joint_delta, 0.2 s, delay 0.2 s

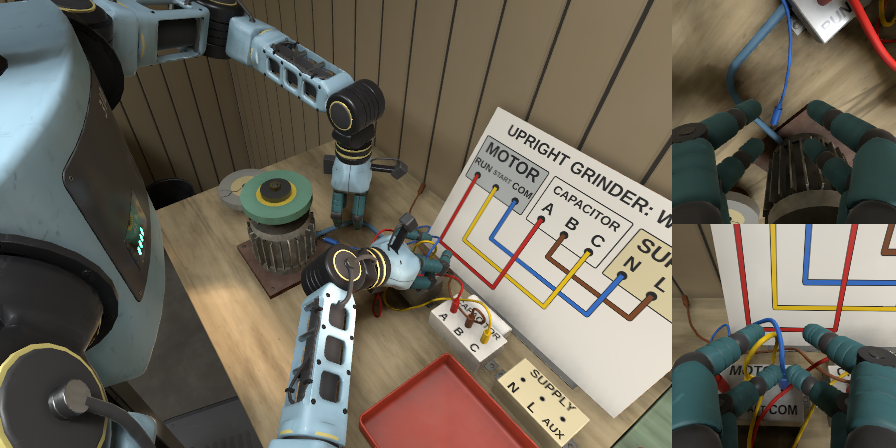R joints 19 16 -64 102 -29 -57 153, 506 37 908, 86 25 -44, 28 -96 0, 29, tips 19 -23 131, 19 22 131, -19 8 127, -19 -9 127. L joints 69 50 -89 111 73 -83 123, 415 181 907, -3 1 -100, -48 -87 0, 35, tips 19 26 131, 19 -25 131, -19 -25 131, -19 25 131. Torso joints 764. Base. Camera 216 -342 1453, 22 66 -72, 95 -33 -2

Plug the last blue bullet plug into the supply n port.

R506494501495525486479501t500500500i500500500m500486492r500514492 L500500500500500500500499t500500500i500500500m500500500r500500500 B500500500
